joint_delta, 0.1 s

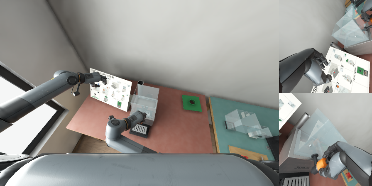R joints -1 -5 -66 85 -53 -115 101, 348 -2 209, 9 -33 -94, 64 -70 30, 32, tips 17 21 124, 26 69 125, 6 70 125, -13 42 57. L joints 13 74 -27 114 89 -34 -43, 560 268 323, 33 -7 -94, -45 87 -22, 30, tips 16 -23 123, 26 -70 125, 6 -70 125, -13 -40 66. Torso joints 837. Base. Head 0 55. Camera 122 1 841, 57 0 -82, 0 -100 0

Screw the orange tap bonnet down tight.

R499509496509500506493486t501508499i500496499m500496499r500500500 L500500500501498500502501t500500500i500500500r500499499 B500500500
